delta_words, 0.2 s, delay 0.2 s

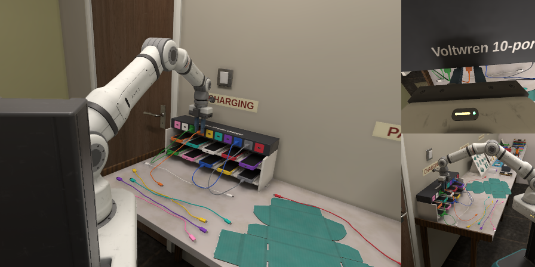R 18 349 1115, 1 100 0, 82 -1 -58, 24. Base. Camera 537, 2 31 95, 100 -7 0

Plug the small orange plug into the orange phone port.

R left 5 up 15 near 7 tipaway 0
